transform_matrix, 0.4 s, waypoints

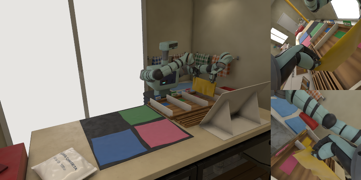R 382 92 187, 1 0 -100, 0 100 0, 0, tips 12 36 103, 17 47 104, 4 47 104. L 578 92 187, 0 -1 -100, 0 100 -1, 0, tips 14 -36 103, 18 -48 105, 4 -46 104. Base. Camera 1576 -997 589, -87 38 -31, 41 91 -5
right matrix: -1.000 -0.001 0.007 0.382 -0.002 1.000 -0.004 0.092 -0.007 -0.004 -1.000 0.187; gripper: 0.000; thumb: 0.012 0.036 0.103; index: 0.017 0.047 0.104; middle: 0.004 0.047 0.104
left matrix: -1.000 0.002 -0.002 0.578 0.002 1.000 -0.006 0.092 0.002 -0.006 -1.000 0.187; gripper: 0.000; thumb: 0.014 -0.036 0.103; index: 0.018 -0.048 0.105; middle: 0.004 -0.046 0.104
base: 0.000 0.000 0.000

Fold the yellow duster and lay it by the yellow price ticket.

right matrix: -1.000 -0.001 0.007 0.382 -0.001 1.000 -0.002 0.091 -0.007 -0.002 -1.000 0.187; thumb: 0.014 0.045 0.098; index: 0.017 0.039 0.101; middle: 0.003 0.044 0.103
left matrix: -1.000 0.002 -0.001 0.578 0.002 1.000 -0.004 0.091 0.001 -0.004 -1.000 0.187; thumb: 0.015 -0.047 0.098; index: 0.017 -0.039 0.102; middle: 0.004 -0.043 0.103
base: 0.002 0.028 0.000
